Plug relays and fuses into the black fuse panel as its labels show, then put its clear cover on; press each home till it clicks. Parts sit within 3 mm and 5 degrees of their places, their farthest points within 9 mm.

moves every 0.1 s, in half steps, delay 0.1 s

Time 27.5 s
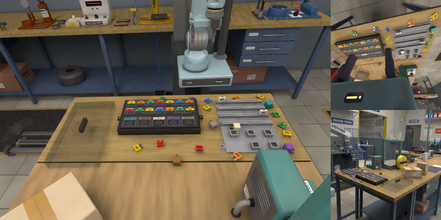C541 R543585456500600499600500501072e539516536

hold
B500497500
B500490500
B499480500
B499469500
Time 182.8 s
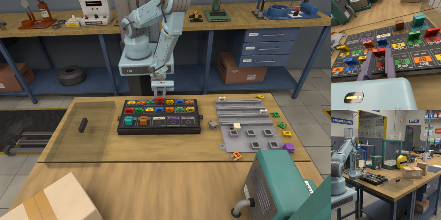C541 R483637427498519402400500502026e506549470

R500508502
R500510500
R500510500
R500508500
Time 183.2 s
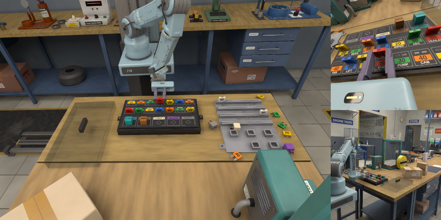C541 R483638428498519402400501502026e507551470

R500512498
R500512498
R500514498500500502500
R500514498
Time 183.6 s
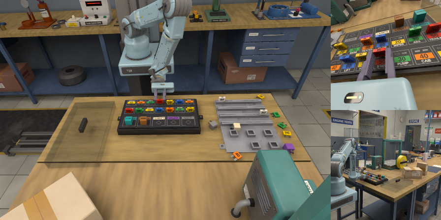C541 R483640428498518402400501502026e508553469

R500516498
R500514498
hold
hold
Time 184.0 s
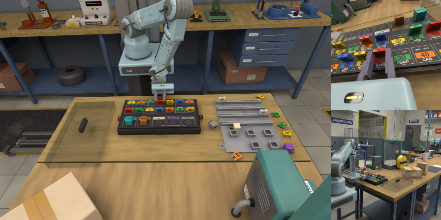C541 R483641428498517402400501502026e508555469

R500508498
R500504498504500502510e490494497
R500502498504500502503
R498502498
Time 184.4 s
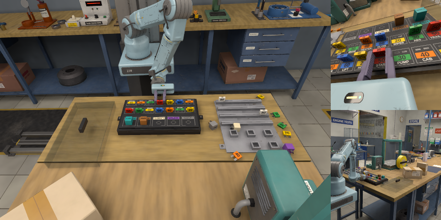C541 R483641428498519402400500502031e507554468

hold
hold
hold
R500490502
R500480502
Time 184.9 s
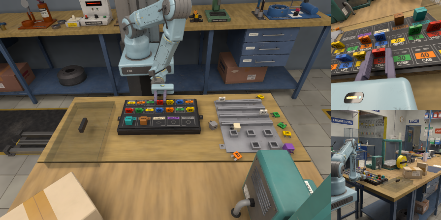C541 R483641427498519402400500502029e507554468

R500472500
R502468496500500498504
R514474485505498492500
R529482473510494485500
